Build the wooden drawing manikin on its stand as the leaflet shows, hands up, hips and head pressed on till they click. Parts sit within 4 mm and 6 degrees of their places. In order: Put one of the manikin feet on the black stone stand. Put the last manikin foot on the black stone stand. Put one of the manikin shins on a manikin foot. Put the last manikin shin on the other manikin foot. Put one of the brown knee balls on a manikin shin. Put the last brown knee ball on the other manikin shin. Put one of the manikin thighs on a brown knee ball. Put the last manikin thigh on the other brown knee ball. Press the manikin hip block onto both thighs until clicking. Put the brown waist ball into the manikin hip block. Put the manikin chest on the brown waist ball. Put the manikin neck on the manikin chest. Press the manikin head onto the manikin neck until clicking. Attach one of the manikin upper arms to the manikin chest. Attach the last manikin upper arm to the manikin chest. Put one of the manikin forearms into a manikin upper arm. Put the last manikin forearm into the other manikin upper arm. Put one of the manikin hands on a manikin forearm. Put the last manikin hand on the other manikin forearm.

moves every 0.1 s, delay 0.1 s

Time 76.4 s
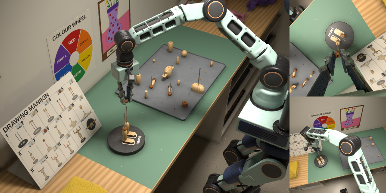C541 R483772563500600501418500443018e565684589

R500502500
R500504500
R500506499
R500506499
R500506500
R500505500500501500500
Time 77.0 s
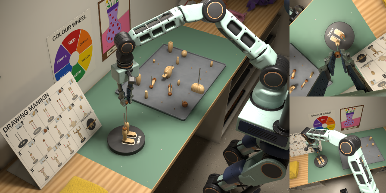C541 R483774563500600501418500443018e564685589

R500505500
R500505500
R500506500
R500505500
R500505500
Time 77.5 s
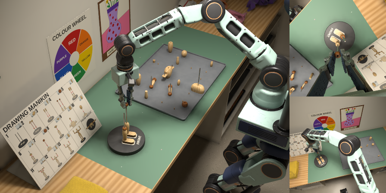C541 R483777563500600501418500443018e564686590

R500505501
R500504500
hold
hold
R500507500
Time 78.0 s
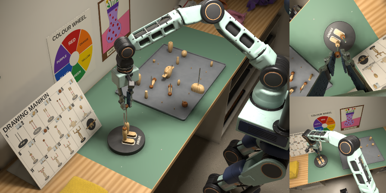C541 R483779563500600501418500443018e563686590

R500515500
R500523500e495509505
R500527500
R500529500
R500528499
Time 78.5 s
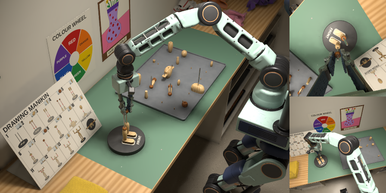C541 R483789563500600501418500443018e561690591

R500525500
R500521500
R500516500
R500510500
R500505500
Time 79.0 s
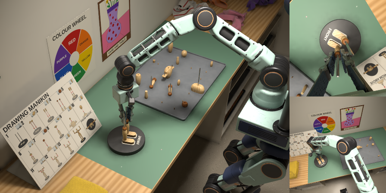C541 R482801563500600501418500443018e558695591

hold
hold
R500500500500500500514
hold
hold
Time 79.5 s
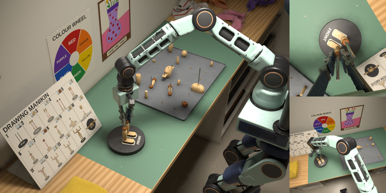C541 R482802563500600501418500443020e557695591

hold
hold
hold
R500489500
R500476500
R500462500e510486502
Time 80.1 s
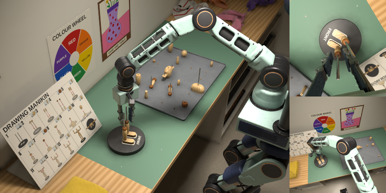C541 R482801563500600501418500443032e558694591

R500455500
R500451501500500500500
R501454501
R504462510501500500500
R508474521
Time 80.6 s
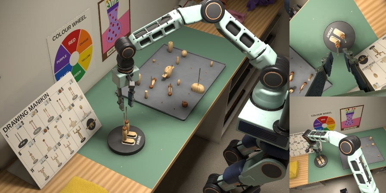C541 R483777563499600501418499443032e564685590

R512489535502500501500
R516502546502501501500e521489521
R519509554502501501500e522491524
R520512559503501502513e523491523
R520512559504501502500e522491520
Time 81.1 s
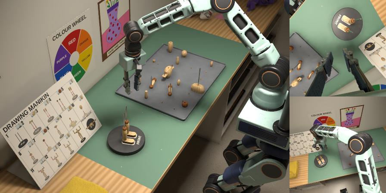C541 R490772584497600504417500444032e575678598

R521513558504501502500e520493518
R520513559504501502500
R521513559504501502500
R521512558504501502500
R521512558505501502500
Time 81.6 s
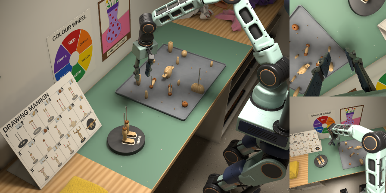C541 R500779616492599511416500445045e586674609

R520513558505501503500e516502517
R520513558505501503500e515504519
R521513560505501502500
R520512558505501502500
R520513558504501503500
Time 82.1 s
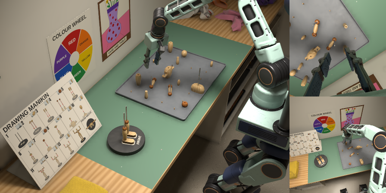C541 R511786649488597519415500447045e594675618

R521512559505501503500
R521512559505501503500e513512521
R521513558504501502500e513515523
R520513559504501502500e511517522
R520512558505501502500e511518521
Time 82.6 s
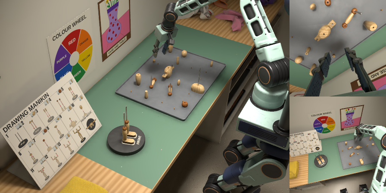C541 R522793682484595526415500448045e601682629

R521512558505501502500
R520512558504501503500
R519512554503501502500
R518511549503501501500
R514509542503501501500
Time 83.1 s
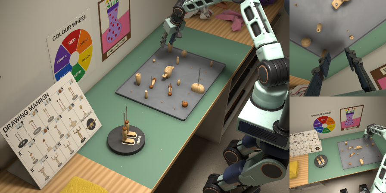C541 R532800713481593533414500449045e606694642

R512507534
R509505526502500501500
R506504518
R503502510
hold
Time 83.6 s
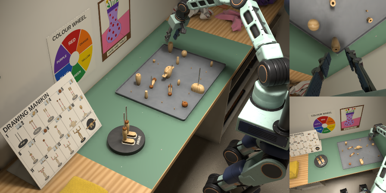C541 R538804731480591535413500450045e609705649

hold
hold
R499509500e501506503
R499518500
R499523500
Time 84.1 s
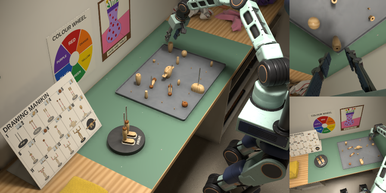C541 R538806732480591536413501450045e609706649

R499522500
R500518499
R501512500
R500506500
R500502500
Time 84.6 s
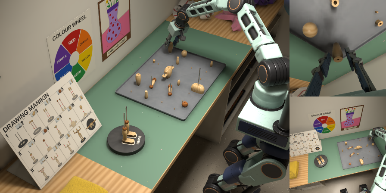C541 R538816732480591536413501450045e607712651

R500500500
R500500500500500500460
R500500500500500500460
R500500500500500500460
hold
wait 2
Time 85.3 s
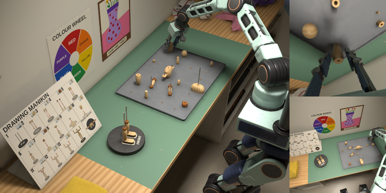C541 R538817732480591536413501450045e607712651

R500500500500500500460
hold
hold
hold
hold
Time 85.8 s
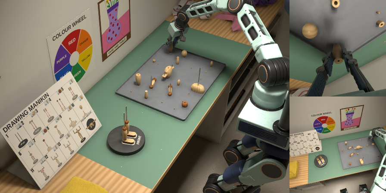C541 R538817732480591536413501450028e607712651

hold
R500490500
R499480498
R496472489
R493470478
R488474462
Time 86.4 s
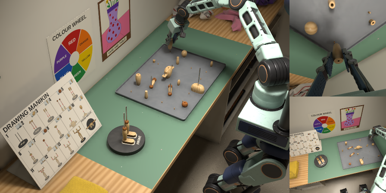C541 R537807729480591536413500450028e608706649

R483479449499499500500e495463477
R480483442e492465474
R480485441e489467472
R480486441e488471471
R480485441499499499500
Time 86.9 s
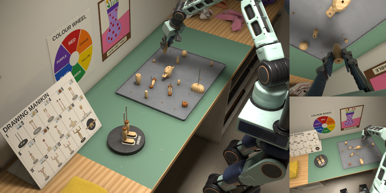C541 R528797699479591536414500449028e604686635

R481485441
R480485442499499500500
R480486441
R480485440499499499500e492484471
R480485441500499499500e493487474
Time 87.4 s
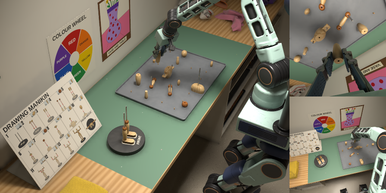C541 R518788667478591535415500448028e598672617

R479485442
R480486442499499500500
R480485440
R480485440499499500500
R480485441500498500500
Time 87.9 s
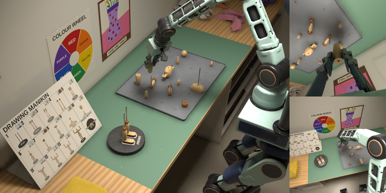C541 R507780634478591535415500447028e594666602

R480486442e491498482
R479485441e490500484
R480485441499499499500
R480485441
R480485441500499500500
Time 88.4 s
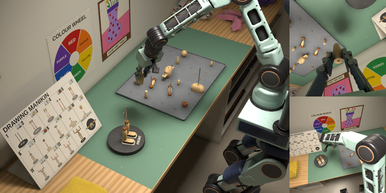C541 R497772601478591534417500445028e589665591

R480486441
R480485441
R481485442499499500500e480510484
R482487447e481511485
R483490453500499501500e482512482
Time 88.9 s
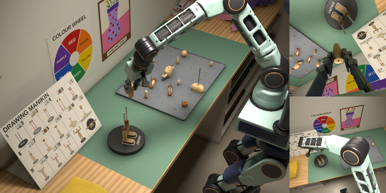C541 R487763568478592534417501444028e579669580

R486496459e483512483
R490501468
R493508481
R497512492
R499509498
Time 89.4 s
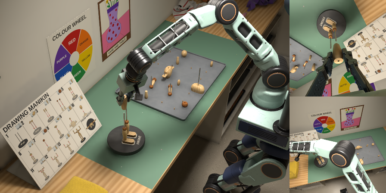C541 R482764551477591534417500444028e570675571

hold
hold
hold
R500501500
R500504501
R500506501
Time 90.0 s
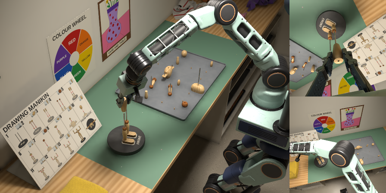C541 R482766551477591534418500443028e570676571

R500506501
R501505500
R500505500
R500505500500499500500
R500505500
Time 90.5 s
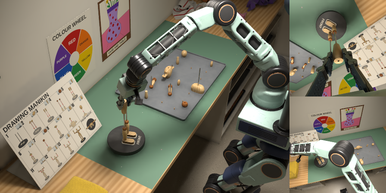C541 R482769551477591534418500443028e569676571

R500504500
hold
hold
hold
R500508500
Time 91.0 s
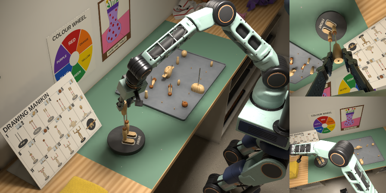C541 R482770551476591534418500443028e569677571

R500517500
R500526500
R500530500
R500529500
R500525499501500500500
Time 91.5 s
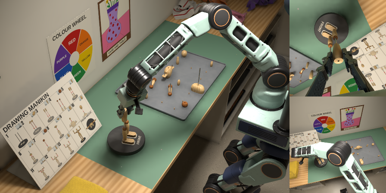C541 R481782551477591534418500443028e566680570

R500518500e493509500
R500513500500500501500
R500506500
hold
hold
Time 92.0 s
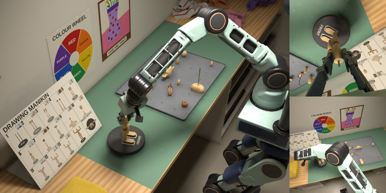C541 R481790551476591534418500443028e563684570

R500500500500500500513
hold
hold
hold
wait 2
R500489500
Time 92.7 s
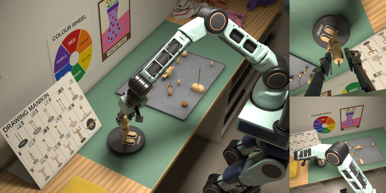C541 R481790551476591534418500443041e563684570

R500477501
R501467503
R501465507
R502471518500501499500
R504481532499501499500
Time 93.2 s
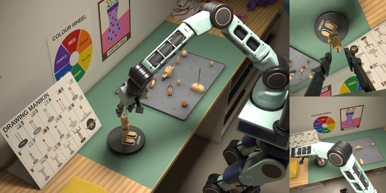C541 R482777553475591534418500443041e568678571

R505496545498501498500e512491526
R507508553497501498504e509496530
R507516557497501498500
R508519558496501497500
R507520557495502497500
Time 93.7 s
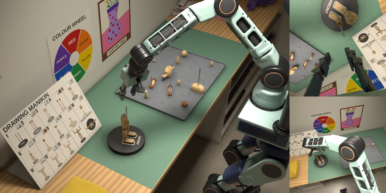C541 R484776577479593531417500444045e574674584

R507520557495502497500
R508519556496502497500e503511533
R508520557496502497500
R507520557495501497500
R507520557495501497500
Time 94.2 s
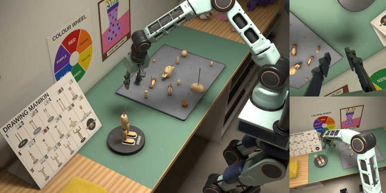C541 R488787609486596523415501447045e575679602

R507519556496502498500
R508519556496502498500e502523533
R507518553497501498500e502525531
R506517547498501498500
R505514539498501499500
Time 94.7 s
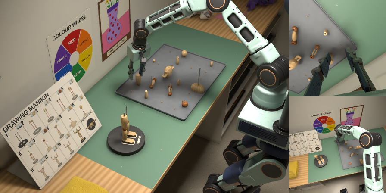C541 R491798640492599515414501449045e576691620

R504511533
R504508526500501500500
R502506518
R501503509500500500500
hold
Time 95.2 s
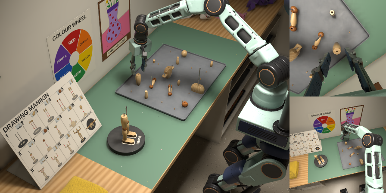C541 R493803656494599512413501450045e576700627

hold
hold
R499510500
R499519500
R500524500
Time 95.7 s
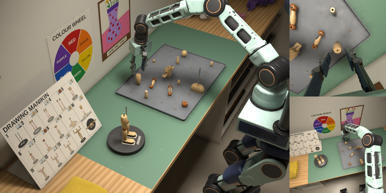C541 R493805657494599512413501450045e576701627

R500522500
R500518499
R500512499
R500506500
hold
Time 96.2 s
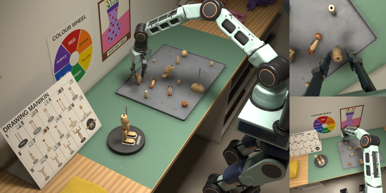C541 R493816657494599512413501450045e573706628

hold
R500500500500500501460
R500500500500500500460
R501500500500500500460
R500500499500500500466
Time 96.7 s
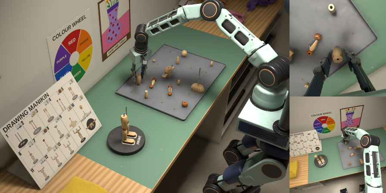C541 R493816657493599512413500450034e573706628

hold
R500500500
hold
hold
R500491500e504497502
R500481499
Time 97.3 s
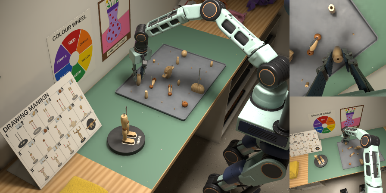C541 R493816657493599512413500450028e573706628

R499471491
R497466481500501500500
R495466465500502500500
R494468452500502499500
R493470446500503499500e498476475
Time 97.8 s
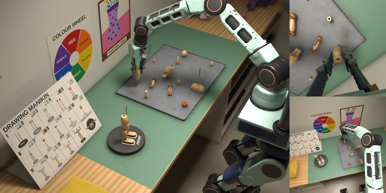C541 R492801649493599513413500451028e576696624

R492472444500503499500e498479476
R493473444500503500500
R493472443499503500500
R492472444499504500500
R492473444500504499500
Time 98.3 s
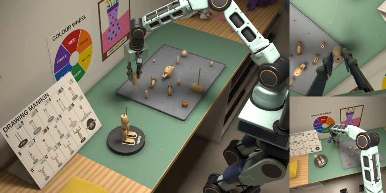C541 R489785618493599514410500456028e575683609

R493473444500503499500e495492475
R493472444500503500500
R493473446500503500500
R492473447499503500500
R493476451
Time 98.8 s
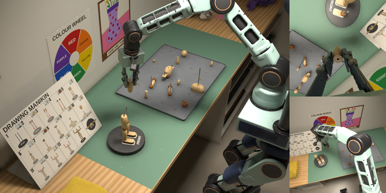C541 R486770587495599515407500462028e573678594

R495480456500502500500
R495488463
R496495471500501500500e491505489
R498505483
R499511493
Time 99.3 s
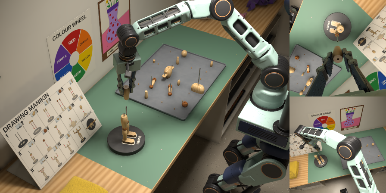C541 R483761564495599515406501466028e569678583

R499509498
hold
hold
hold
R500501500
R500503500
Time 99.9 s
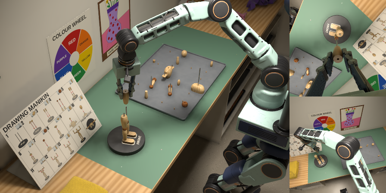C541 R483764562495599514406500466028e567679582

R500505500
R500505500
R500505500
R500505500
R500505500
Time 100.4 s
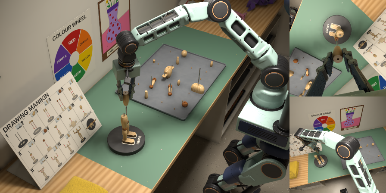C541 R483766562495599514406500466028e567680582

R500505500
R500505500
R500505500
R500504500
hold
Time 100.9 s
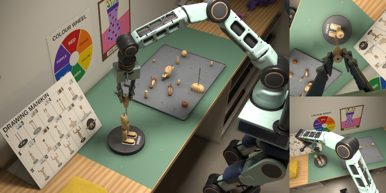C541 R483769562495599514406500466028e566680583

hold
hold
R500508500
R500518500501500500500
R500526500
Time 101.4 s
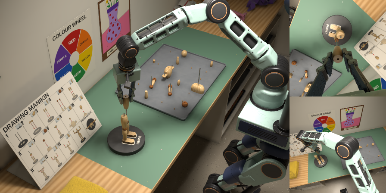C541 R483772562495599515406500466028e566681583

R500530500
R500529500
R500525500501500500500
R500519500e494508502
R500514500
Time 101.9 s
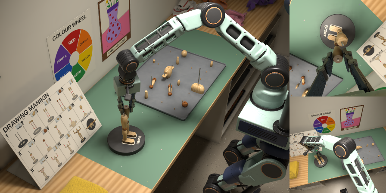C541 R483787562495599516406501466028e562685582

R500507500
hold
hold
R500500500500500500513
hold
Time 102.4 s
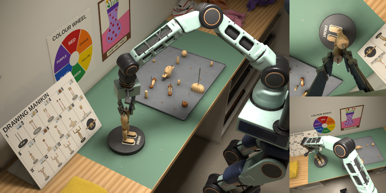C541 R483789562495599516406501466028e561687583

hold
hold
hold
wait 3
R500488500
R500475500
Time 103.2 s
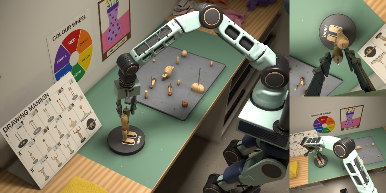C541 R483789562495599516406501466041e561687583

R501464500
R502460502
R509465509500499500500
R519474518500498500500
R531487529499496499500e531477519
